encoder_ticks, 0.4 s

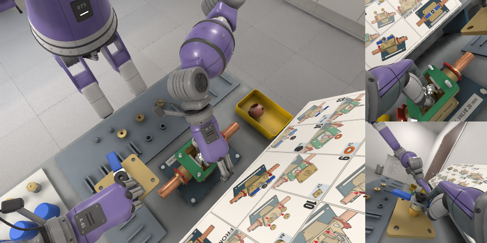R joints 113 51 -122 72 -3 58 82, 519 -184 143, -7 46 -89, 25 87 43, 0, tips 16 45 121, 24 52 124, 5 41 119, -11 43 56. L joints 77 23 -77 93 23 -68 61, 556 1 49, 8 0 -100, -97 21 -8, 49, tips 15 -15 125, 17 -51 125, 4 -106 125, -12 -107 122. Torso joints 471. Base. Camera 655 -160 605, -37 30 -88, 66 75 -2
3330,2624,659,2864,2009,2706,2986,0,16,45,121,24,52,124,5,41,119,-11,43,56,2925,2314,1174,3107,2312,1277,2738,49,15,-15,125,17,-51,125,4,-106,125,-12,-107,122,471,0,0,2048

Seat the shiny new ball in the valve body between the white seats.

3335,2624,657,2865,2008,2709,2994,0,18,71,108,17,30,112,4,33,112,-11,44,56,2924,2314,1175,3107,2312,1279,2736,34,14,-24,124,18,-46,124,4,-106,125,-12,-107,122,471,0,0,2048
